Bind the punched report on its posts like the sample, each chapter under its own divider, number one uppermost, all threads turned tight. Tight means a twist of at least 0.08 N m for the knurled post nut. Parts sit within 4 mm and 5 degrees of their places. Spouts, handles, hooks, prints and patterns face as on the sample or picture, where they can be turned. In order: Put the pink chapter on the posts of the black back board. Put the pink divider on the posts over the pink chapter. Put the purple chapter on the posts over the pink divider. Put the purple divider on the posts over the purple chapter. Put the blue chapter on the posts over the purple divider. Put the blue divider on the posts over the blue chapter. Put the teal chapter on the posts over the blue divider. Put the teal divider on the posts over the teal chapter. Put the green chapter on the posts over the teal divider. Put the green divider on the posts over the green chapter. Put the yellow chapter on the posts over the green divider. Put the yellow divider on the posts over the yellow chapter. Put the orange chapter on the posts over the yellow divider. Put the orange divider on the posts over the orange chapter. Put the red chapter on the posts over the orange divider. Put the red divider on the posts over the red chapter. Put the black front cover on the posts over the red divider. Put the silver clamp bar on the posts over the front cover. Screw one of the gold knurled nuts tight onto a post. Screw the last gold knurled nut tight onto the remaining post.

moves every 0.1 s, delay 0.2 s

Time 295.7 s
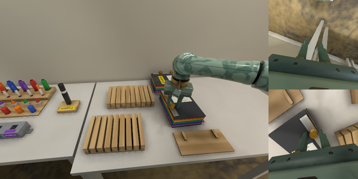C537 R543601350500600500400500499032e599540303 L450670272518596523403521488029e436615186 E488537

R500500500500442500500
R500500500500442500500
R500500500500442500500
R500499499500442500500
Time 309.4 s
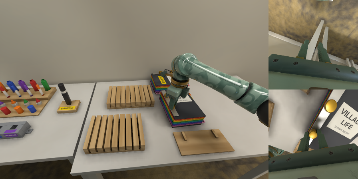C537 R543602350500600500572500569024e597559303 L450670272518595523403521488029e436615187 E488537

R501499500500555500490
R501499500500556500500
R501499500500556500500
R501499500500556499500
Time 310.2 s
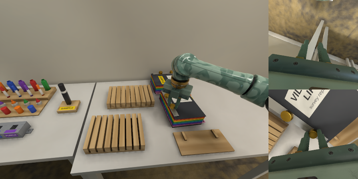C537 R543602350500600500573500432024e599550303 L450670272518595523403521488029e436615187 E488537

R501500500500555499500
R501500500500556500500
R501500499500556500500
R501500499500555500500
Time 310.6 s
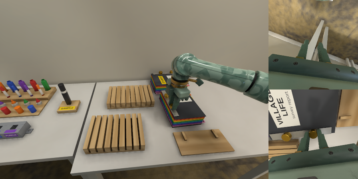C537 R543602350500600500503500400024e599547303 L450670272518595523403521488029e436615187 E488537

R501500499499555500500
R501500499499556500500
R500500499500556500500
R500500499500555500500
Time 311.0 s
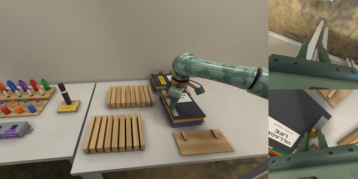C537 R543602350500600500430500428024e599543304 L450670272518595523403521488029e436615186 E488537

R500500499499555500500
R500500499499553500500
R500500499500544500500
R500500499500534500500
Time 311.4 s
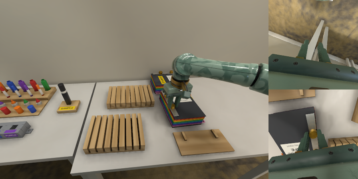C537 R543602350500600500400500499024e599539304 L450670272518595523403521488029e436615186 E488537

R500500499500529500500
R500500500500528500500
R500500500500528500500
R500500500500528500500
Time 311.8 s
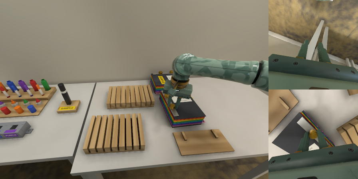C537 R543602350500600500411500546024e599537304 L450670272518595523403521488029e436615186 E488537

R500500500500528500500
R500500500500526500500
R500499500500517500500
hold
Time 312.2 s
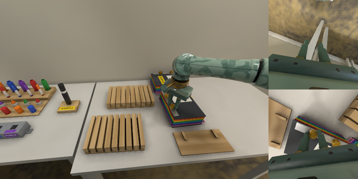C537 R543602350500600500436500577024e598535304 L450670272518595523403521488029e436615187 E488537

hold
hold
R500499499500508500500
R500499499500514500500
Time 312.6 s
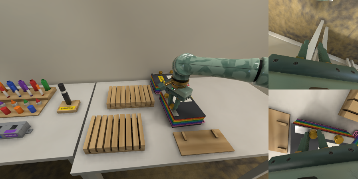C537 R543602350500600500444500583024e598535304 L450670272518595523403521488029e436615186 E488537

R500499500500511500500
hold
hold
R500499499500501500507
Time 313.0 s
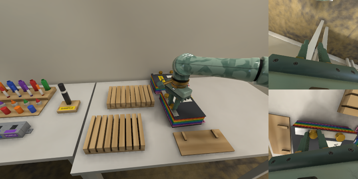C537 R543602350500600500455500589024e598534304 L450670272518595523403521488029e436615186 E488537

hold
R500499499500500500510
R500497500500500500508
R500494500
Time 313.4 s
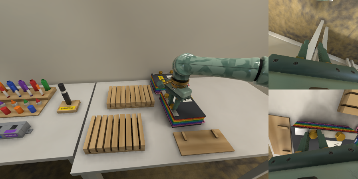C537 R543602350500600500456500590034e598534304 L450670272518596523403521488029e436615186 E488537

R501486499500499500500
R501479498500497500500
R504472494500493500500
R507469489500489500500
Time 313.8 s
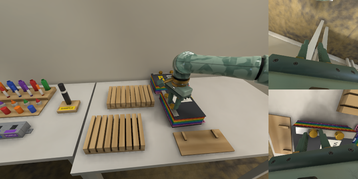C537 R544598350500600500455500589033e599532303 L450670272518596523403521488029e436615186 E488537

R511469481500486500500
R515471474500484500500
R519477469500482500500
R521482466499482499500
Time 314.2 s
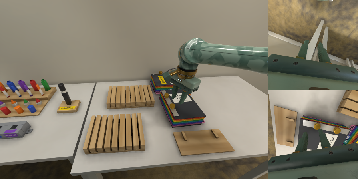C537 R547586344499600500441499581033e605528297 L450670272518595523403521488029e436615186 E488537

R521488465499483499500
R520491467499484500500
R516495474499488500500
R511497482499492500500
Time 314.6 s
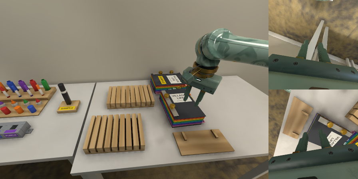C537 R555579331500600500423499564033e616528287 L450670272518595523403521488029e436615186 E488537

R505500491
R502500497
hold
hold
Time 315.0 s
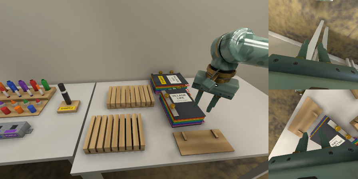C537 R559578324499600500417499556033e619529283 L450670272518595523403521488029e436615186 E488537

hold
hold
hold
hold
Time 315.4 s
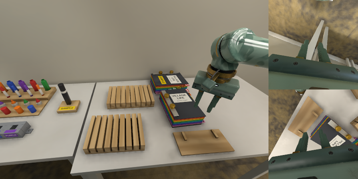C537 R559578324499600499417500556033e619529283 L450670272518595523403521488029e436615186 E488537

hold
hold
hold
hold
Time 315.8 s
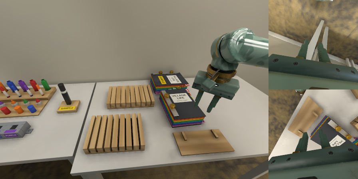C537 R559578324499600499417500556033e619529283 L450670272518595523403521488029e436615186 E488537

done
